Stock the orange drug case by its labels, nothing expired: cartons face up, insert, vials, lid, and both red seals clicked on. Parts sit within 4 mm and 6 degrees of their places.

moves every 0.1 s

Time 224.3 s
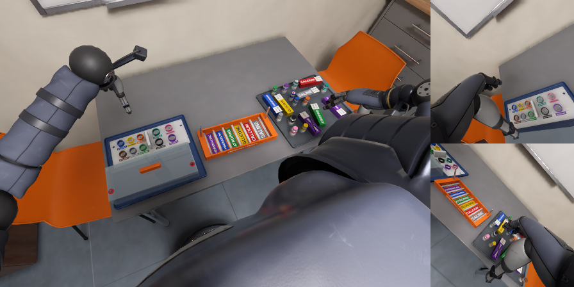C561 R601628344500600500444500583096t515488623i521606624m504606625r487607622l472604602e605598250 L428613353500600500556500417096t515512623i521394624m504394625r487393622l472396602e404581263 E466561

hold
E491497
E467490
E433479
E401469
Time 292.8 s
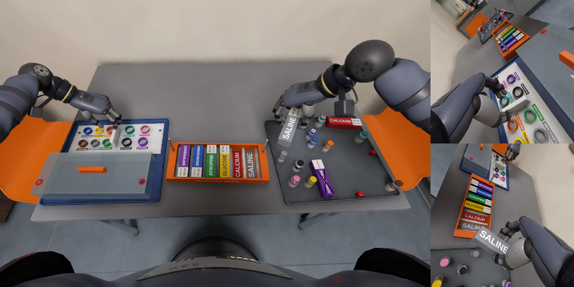C558 R551607334516599496410517539029t515524625i523569625m506568625r490542556l478542551e624571276 L407636355500600500400500497034t515477624i524429625m507429625r490460566l479461559e382577281 E499558

R465509489498482498500
R465515488498482498500
R466525489498483498500
R468534490498484498500
R475543492499487499500
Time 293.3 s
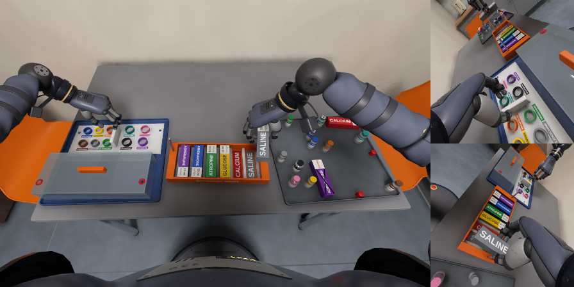C558 R533620329521598498403521508029t515524625i523569625m506568625r490542556l478542551e613580287 L407636355500600500400500497034t515477624i524429625m507429625r490460566l479461559e382577281 E499558

R483547494500491500500
R491543496500495500500
R496534498
R499519500
R500506500500500500500
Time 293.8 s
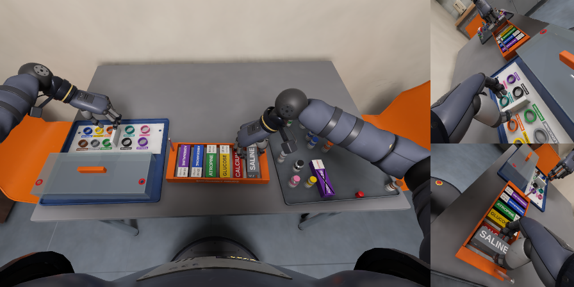C558 R530638327521598500402521502029t515524625i523569625m506568625r490542556l478542551e608588286 L407636355500600500400500497034t515477624i524429625m507429625r490460566l479461559e382577281 E499558

hold
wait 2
R501505500500498500500
R502511500500497500500
R501516499
R500518500500499500500
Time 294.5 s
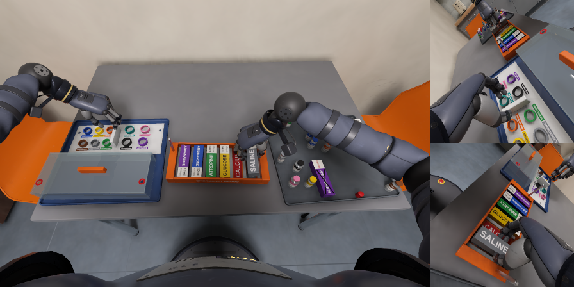C558 R530641327522598500402522499029t515524625i523569625m506568625r490542556l478542551e607589285 L407636355500600500400500497034t515477624i524429625m507429625r490460566l479461559e382577281 E499558

R500517500
R500514500
R499510499
R498506500
R499503500
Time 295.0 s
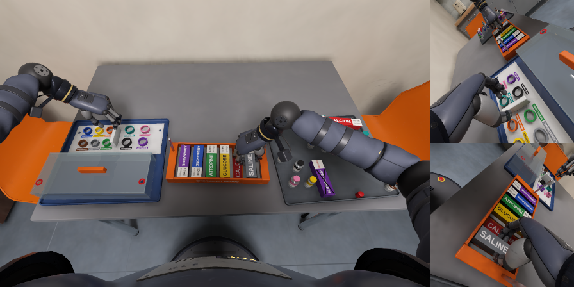C558 R530648327522598500402522498029t515524625i523569625m506568625r490542556l478542551e606592284 L407636355500600500400500497034t515477624i524429625m507429625r490460566l479461559e382577281 E499558

R499502500
hold
hold
hold
Rt500506499i500498500m500496499
Rt500501500i500501500m500499500
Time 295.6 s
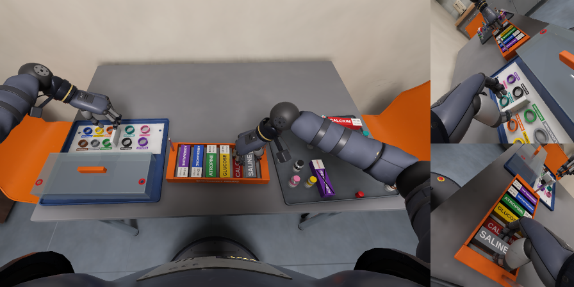C558 R529649327522598500402522498030t515524625i523569625m506568625r490542556l478542551e606592284 L407636355500600500400500497034t515477624i524429625m507429625r490460566l479461559e382577281 E499558

Rt500499500i500501500m500502500
Rt500497500i500503500m500503500
Rt500497500i500504500m500504500
Ri500503500
Ri500500499
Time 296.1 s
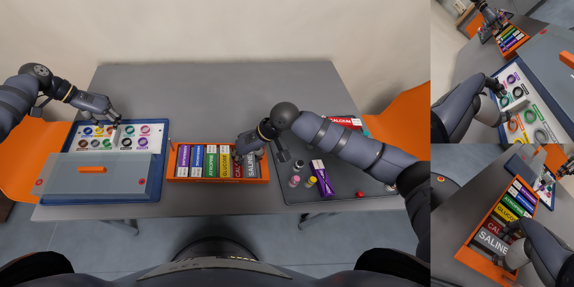C558 R529649327522598500402522498037t515520625i523573625m506572626r490542556l478542551e606592284 L407636355500600500400500497034t515477624i524429625m507429625r490460566l479461559e382577281 E499558

Ri500499500
R500495500i500499500
R500486500e504492504
R502473501500501500500
R506460502500502500500r500498503l500499501
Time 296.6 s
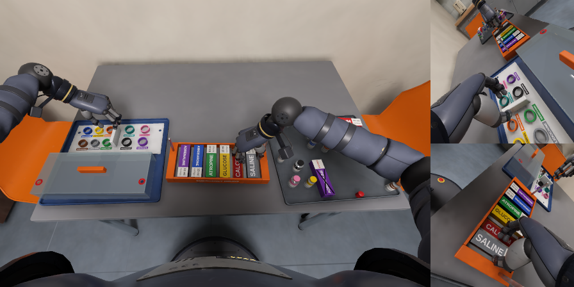C558 R530645327522598500402522499038t515519625i523572625m506573626r490542556l478542551e607589285 L407636355500600500400500497034t515477624i524429625m507429625r490460566l479461559e382577281 E499558

R513454505501506501500i500501500r500498506l501498505
R523456510501511501500r500499505l500499504
R531465514501515501500t500501499r500500503l500499503
R536477517501518502500r500500502l501498503
R538487517502519502500r500500502
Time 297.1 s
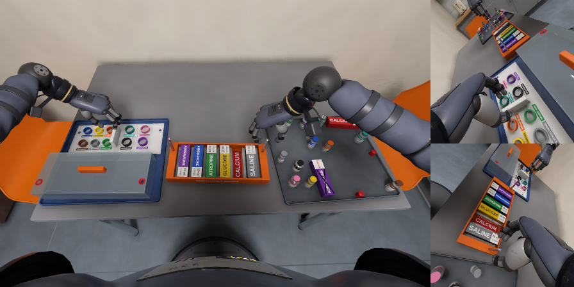C558 R543623333519598498404519521038t515520624i523573625m506573626r490541562l478539556e617579282 L407635355500600500400500497034t515477624i524429625m507429625r490460566l479461559e382577281 E499558

R539494517502519502500r500500502l501499503
R538498517502518502500r500500502
R538501518502518501500r500500502
R538504517502518501500r500500502l500501501
R538506517502519502500
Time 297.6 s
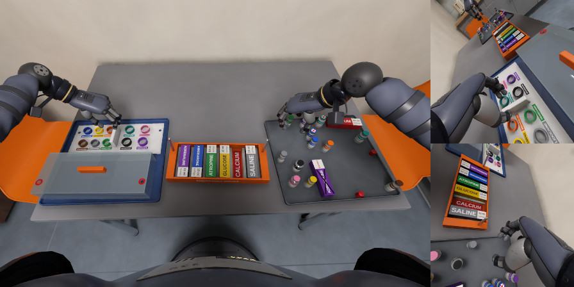C558 R563622343515599496416515553037t515521624i523573625m506573626r490540565l479538559e626574271 L407635355500600500400500497034t515477624i524429625m507429625r490460566l479461559e382577281 E499558

R538507517502519502500
R538508517502518502500
R538509517502518501500
R538510517503519501500
R538511517503519502500
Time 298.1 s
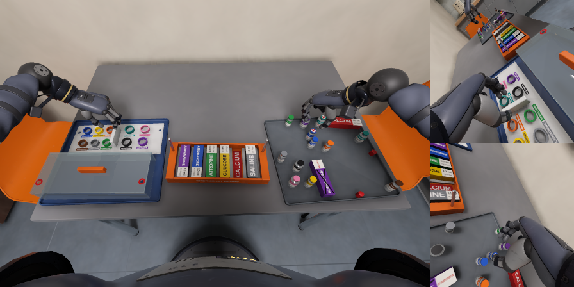C558 R584627352509599495440510579037t515521624i523573625m506573626r490540566l479539559e629572265 L407635355500600500400500497034t515477624i524429625m507429625r490460566l479461559e382577281 E499558

R538511517502518502500e503496495
R538511517502518501500
R538511517503519501500
R537512517502519502500
R538511517502518502500
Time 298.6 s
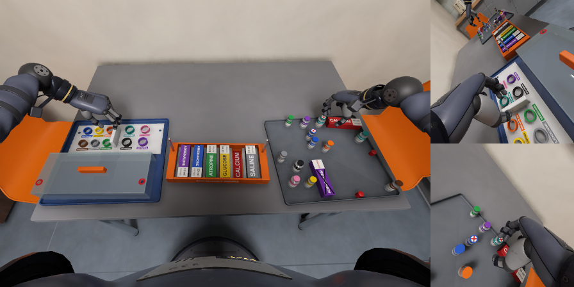C558 R604633361504600496471505595037t515521624i523573625m506573626r490540566l479539559e630573264 L407636355500600500400500497034t515477624i524429625m507429625r490460566l479461559e382577281 E499558

R538511517502518501500
R538510516502519501500
R535508516503518501500
R533506515503517501500
R524505511502512501500
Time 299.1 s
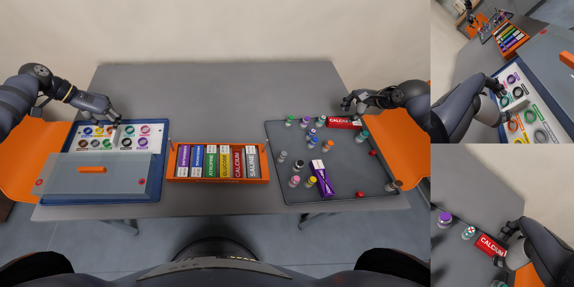C558 R622638369501600499501501600037t515521624i523573625m506573626r490540566l479539559e627576267 L407636355500600500400500497034t515477624i524429625m507429625r490460566l479461559e382577281 E499558

R512502505
R502500501500501499500
hold
hold
R501512499t500496500i500504500m500505499
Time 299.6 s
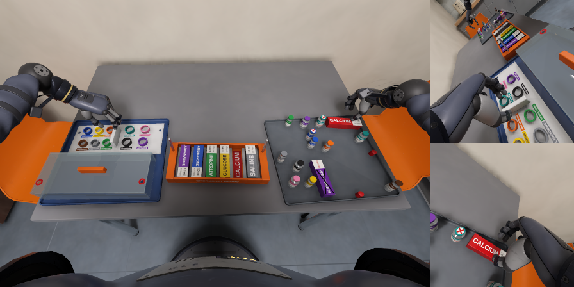C558 R627638371500600500509500600037t515521624i523573625m506573626r490540566l479539559e626577268 L407636355500600500400500497034t515477624i524429625m507429625r490460566l479461559e382577281 E499558

R501523499500501500500
R500524499m500504500
R500517500
R500512500
R501509500
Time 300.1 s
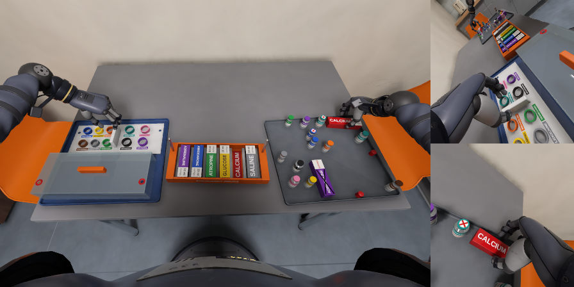C558 R627648371500600500509500600046t515517624i523577625m506578625r490540566l479539559e624581269 L407636355500600500400500497034t515477624i524429625m507429625r490460566l479461559e382577281 E499558

R500506500
hold
hold
hold
Rt500505500i500496500m500495500
hold
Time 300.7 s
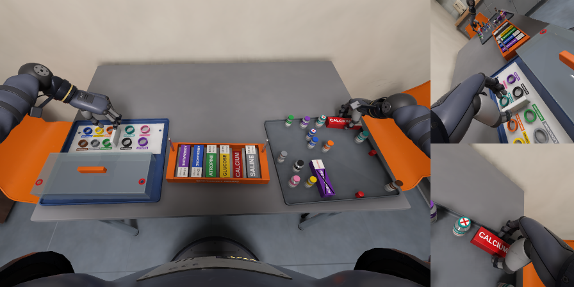C558 R627650371500600500509500600041t515519624i523575625m506575625r490540566l479539559e623582270 L407636355500600500400500497034t515477624i524429625m507429625r490460566l479461559e382577281 E499558

Rt500505500i500496500m500495500
Rt500504500i500496500m500495500
Ri500496500m500495500
Rt500503500i500496500m500495500
Rt500499500i500496500m500499499
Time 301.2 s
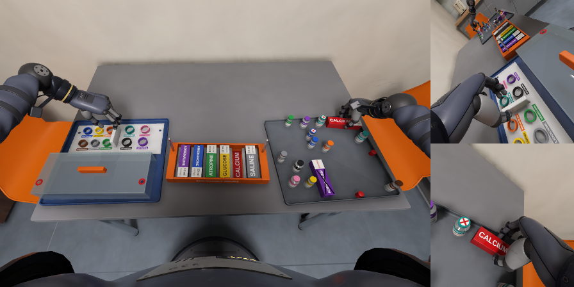C558 R627650371500600500509500600032t515523624i524569625m506569626r490540566l479539559e623581270 L407636355500600500400500497034t515477624i524429625m507429625r490460566l479461559e382577281 E499558

Ri500496500
Rt500504499i500500499m500497499
Rt501510498i500499499m500495499r500500498l500500498
Rt501513498i500498500m500494499r500500497l501500497
Ri499496500
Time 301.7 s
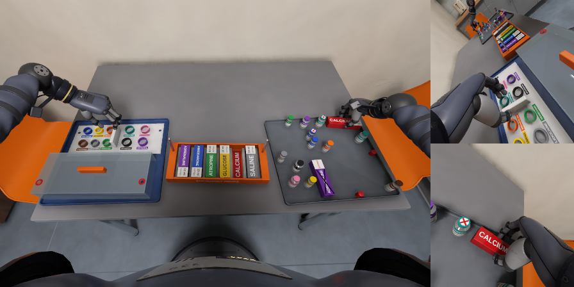C558 R627650371500600500509500600030t515524624i524569625m507569625r490540564l479539557e623581270 L407636355500600500400500497034t515477624i524429625m507429625r490460566l479461559e382577281 E499558

R500494500i499495499m500494498r500500497l501501497
R500486500m500493498r500500497
R495473498500498500500l500500498
R486460494500494500500r500500497l500500498
R477454490500490500500
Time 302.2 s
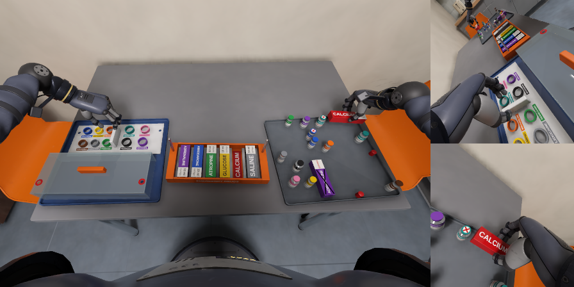C558 R624639370500600500506500600029t515524624i523568625m507568625r490540560l479540554e626577267 L407636355500600500400500497034t515477624i524429625m507429625r490460566l479461559e382577281 E499558

R469456487500486500500e513479489
R463462485499483501500m499494498r500501498l500501498e511480490
R459467483499482501500
R456472482500481501500
R456477482500480501500r499501499l500501499
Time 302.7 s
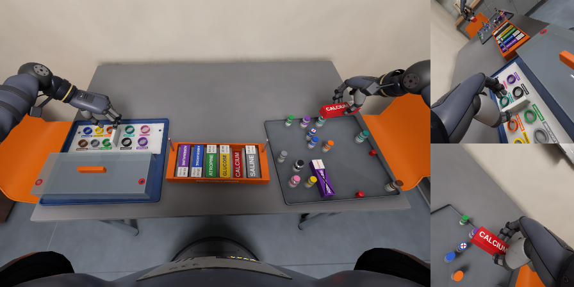C558 R602618361500600500472500596029t515524624i523568625m506568625r491541557l479541551e632568262 L407635355500600500400500497034t515477624i524429625m507429625r490460566l479461559e382577281 E499558

R456482482500480500500
R455486482500480500500
R455489482499480501500r500501499
R455491482499481501500
R456494483500481501500
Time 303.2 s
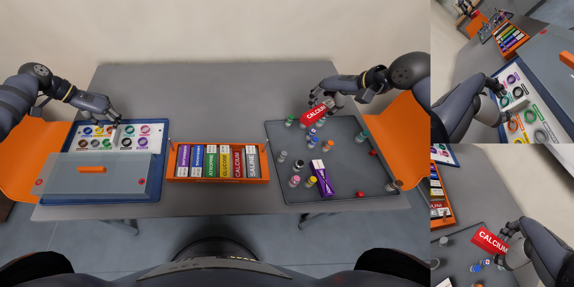C558 R578611351500600500439500580029t515524624i523568625m506568625r490543556l478542551e631568263 L407635355500600500400500497034t515477624i524429625m507429625r490460566l479461559e382577281 E499558

R457496482500480501500
R456499482500480501500
R456501482500481500500
R456503482500481500500
R456505482500481500500
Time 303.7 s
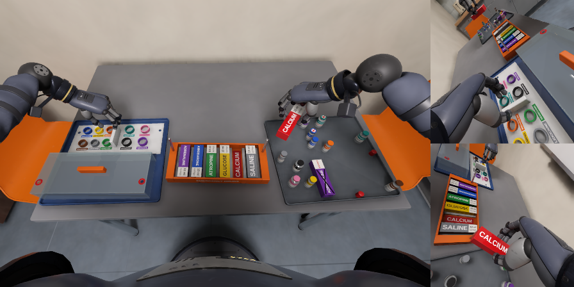C558 R554612341500600501415500552029t515524624i523568625m506568625r490543556l478542551e627573269 L407635355500600500400500497034t515477624i524429625m507429625r490460566l479461559e382577281 E499558

R456509482499481500500e485513519
R456511483500481501500e483513520
R457516483500480501500
R457520482500480500500
R458527483500482500500
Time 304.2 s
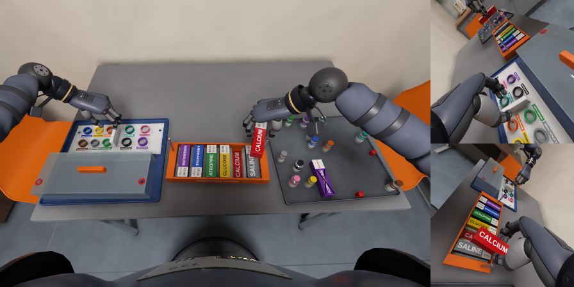C558 R531620332500600500402500518029t515524624i523568625m506568625r490543556l478542551e617581280 L407635355500600500400500497034t515477624i524429625m507429625r490460566l479461559e382577281 E499558

R462535485500484500500
R471538488500488501500t499510498
R483537492500492501500
R493527496
R498513499500499500500
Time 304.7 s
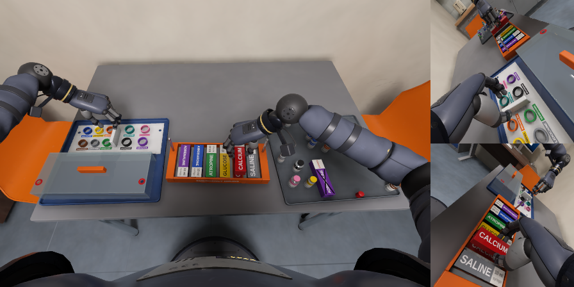C558 R520638328499600500400499502029t514524624i523568625m506568625r490543556l478542551e607592283 L407635355500600500400500497034t515477624i524429625m507429625r490460566l479461559e382577281 E499558

hold
hold
hold
hold
R500504499501500499500
R500509499
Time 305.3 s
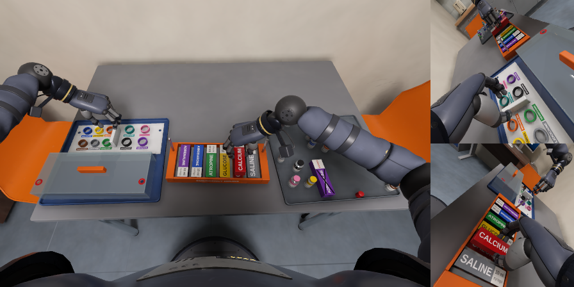C558 R520639328500600500400500502029t514524624i523568625m506568625r490543556l478542551e607592283 L407635355500600500400500497034t515477624i524429625m507429625r490460566l479461559e382577281 E499558

R499513499501500499500
R500515500
R500514500
R500511500
hold
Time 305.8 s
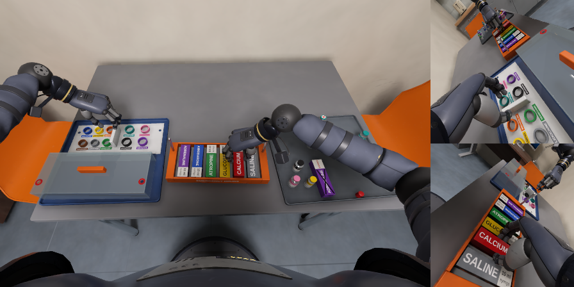C558 R519646327501600501400501502029t514524624i523568625m506568625r490543556l478542551e606594282 L407635355500600500400500497034t515477624i524429625m507429625r490460566l479461559e382577281 E499558

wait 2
R501500500
hold
R500502500
R499504500501500499500t501510498i500497500m500493498
R499504500
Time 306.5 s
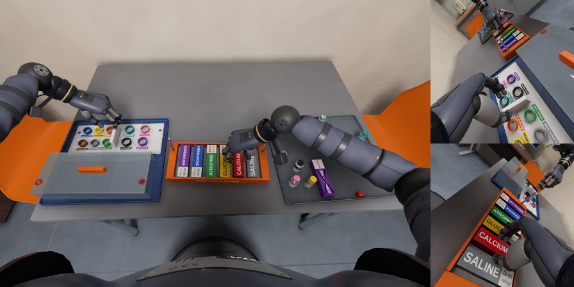C558 R520647328502600502400501502030t515524624i523569625m506568625r490543556l478542551e606595281 L407635355500600500400500497034t515477624i524429625m507429625r490460566l479461559e382577281 E499558

R500503500
hold
hold
Rt500508498i500497499m500495498
Rt500503500i500499500m500498500
Rt500499500i500501500m500501500
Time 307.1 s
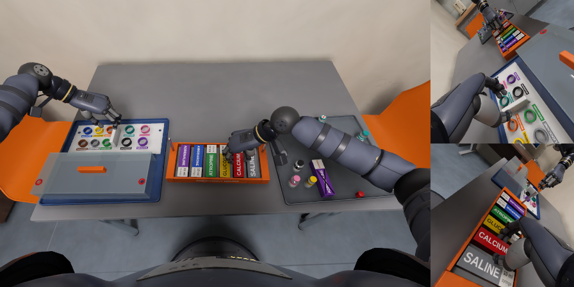C558 R520648328501600502400501502030t515523624i524568625m506568625r490543556l478542551e606595281 L407635355500600500400500497034t515477624i524429625m507429625r490460566l479461559e382577281 E499558

Rt500498500i500503500m500502500
Rt500497500i500504500m500504500
hold
Rt500497500i500503500m500503500
Rt500496500i500503500m500503500
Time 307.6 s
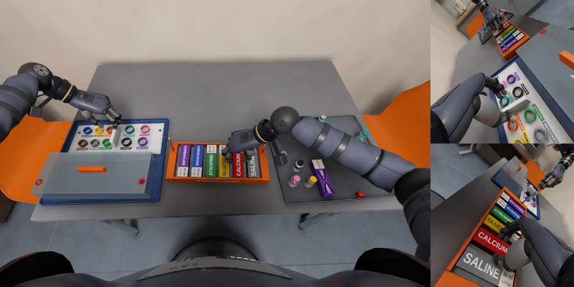C558 R520648328501600502400501502034t515522624i523571625m506570625r490543556l478542551e606595282 L407635355500600500400500497034t515477624i524429625m507429625r490460566l479461559e382577281 E499558

Ri500503500
Rt500495500m500503500
R500500500i500504501m500503501 L500502500
R500492500m500503501 L500511499
R501482500t501495501 L501520499
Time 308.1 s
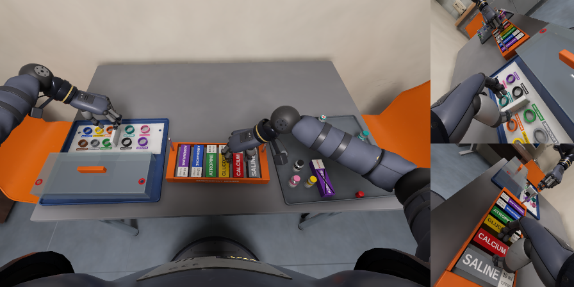C558 R520647328501600502400501502037t515520624i523572625m506572625r490543556l478542551e606595282 L407636355500600500400500497034t515477624i524429625m507429625r490460566l479461559e382578281 E499558

R507469502500502500500t501499500i500501500r500500501 L501522499
R515459504500505501500t500502500i500499500r500498503l500499501 L500520500500500501500e505504503
R526458507499508501500t500504500r500498506l500498505 L500518500
R533463509499510500500r500499504 L500514500
R540473511499511500500r500500503 L500508499
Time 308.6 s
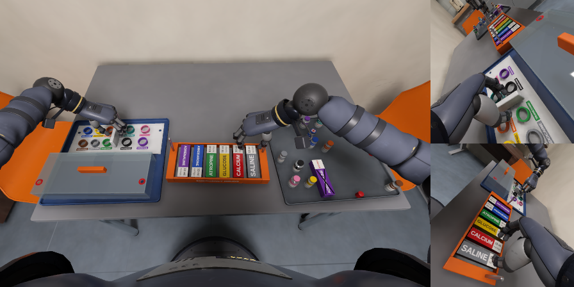C558 R530627330501600502401501513039t515520624i523574626m506574625r490541561l478540555e614586280 L407648355500600500400500497034t515477624i524429625m507429625r490460566l479461559e385581283 E499558

R545481512500513500500r500500502l501499503
R549491513500514500500r500500502l501499503
R550498514500514500500r500500502e522481477
R550505514499514501500r500500502l500500502
R549510514499514501500r500500502
